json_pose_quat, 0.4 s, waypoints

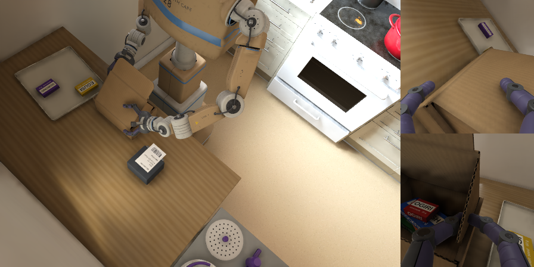R 353 -126 126, 92 27 -28, 31 -95 10, 0, tips 0 -8 146, 0 7 146. L 453 57 131, 20 -81 -55, -58 -55 60, 93, tips 0 55 146, 0 -54 147. Base. Camera 828 541 1286, -42 -16 -89, -63 76 16
{"right": {"position": [0.353, -0.126, 0.126], "rotation": [0.055, -0.784, -0.155, -0.599], "gripper": 0.000, "thumb": [0.000, -0.008, 0.146], "index": [0.000, 0.007, 0.146]}, "left": {"position": [0.453, 0.057, 0.131], "rotation": [0.415, 0.850, -0.228, 0.229], "gripper": 0.093, "thumb": [0.000, 0.055, 0.146], "index": [0.000, -0.054, 0.147]}, "base": [0.000, 0.000, 0.000]}

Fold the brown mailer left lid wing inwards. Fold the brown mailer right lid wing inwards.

{"right": {"position": [0.338, -0.127, 0.132], "rotation": [0.055, -0.784, -0.155, -0.598], "gripper": 0.024, "thumb": [0.000, -0.025, 0.145], "index": [0.000, 0.023, 0.146]}, "left": {"position": [0.453, 0.057, 0.130], "rotation": [0.413, 0.851, -0.228, 0.230], "index": [0.000, -0.055, 0.147]}, "base": [0.001, 0.000, 0.000]}
